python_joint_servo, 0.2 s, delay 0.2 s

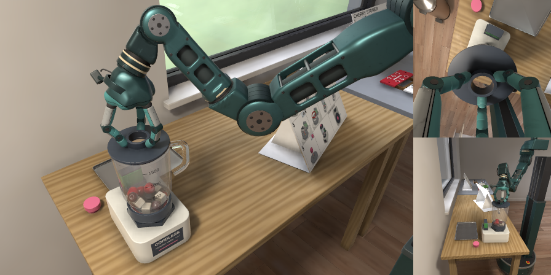R joints -46 45 95 21 -103 159, 415 403 329, 1 1 -100, -19 -98 -1, 46, tips 0 -31 151, 27 16 152, -27 16 152. Torso joints 825. Base. Camera -125 643 742, 63 -50 -59, -63 -77 -2
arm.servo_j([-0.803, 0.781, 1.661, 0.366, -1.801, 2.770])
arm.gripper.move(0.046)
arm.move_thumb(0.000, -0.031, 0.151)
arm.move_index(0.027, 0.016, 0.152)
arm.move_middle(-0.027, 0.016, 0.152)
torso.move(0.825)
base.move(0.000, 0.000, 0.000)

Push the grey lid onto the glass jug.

arm.servo_j([-0.803, 0.769, 1.658, 0.365, -1.786, 2.764])
arm.gripper.move(0.031)
arm.move_thumb(0.000, -0.017, 0.147)
arm.move_index(0.006, 0.008, 0.144)
arm.move_middle(-0.006, 0.008, 0.143)
